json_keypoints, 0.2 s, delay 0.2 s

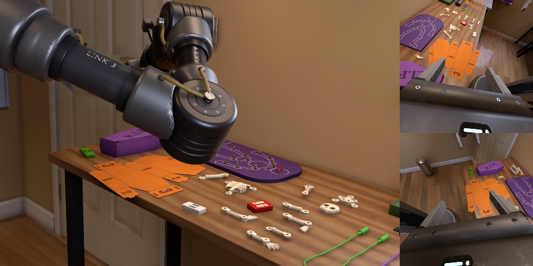R 424 -62 1091, 0 84 -55, 98 10 15, 102. L 449 321 1029, 28 -81 -52, -93 -35 5, 95. Base. Camera -74 -1166 1328, 50 82 -27, 86 -51 3
{"right": {"points": [423.6, -162.6, 1156.7, 363.7, -68.3, 1081.7, 483.7, -56.2, 1100.2]}, "left": {"points": [415.9, 418.1, 1091.9, 395.5, 301.0, 1032.2, 503.0, 341.4, 1026.8]}, "base": [0.0, 0.0, 0.000]}

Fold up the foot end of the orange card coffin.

{"right": {"points": [447.5, -101.0, 1066.6, 383.7, -22.7, 977.5, 504.8, -10.0, 985.6]}, "left": {"points": [426.3, 349.5, 1036.1, 387.9, 253.1, 952.9, 500.3, 277.5, 952.3]}}
